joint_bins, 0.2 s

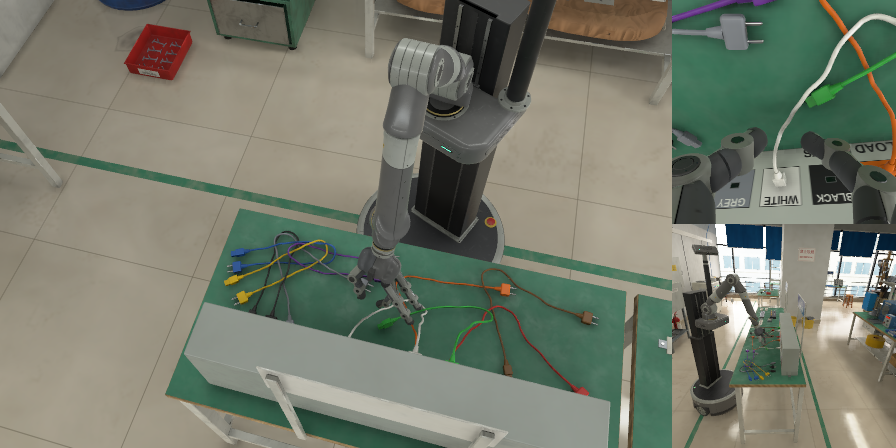R joints -14 38 4 123 -125 5 36, 579 152 898, 37 9 -93, -21 98 1, 32, tips 0 -29 176, 30 125 157, 0 27 178, -30 124 157. Torso joints 842. Base. Camera 1091 554 2471, -35 -35 -87, -64 77 -5

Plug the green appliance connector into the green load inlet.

101 134 119 126 163 138 134 54 128 128 128 128 128 128 128 128 128 128 128 128 128 128 128 128
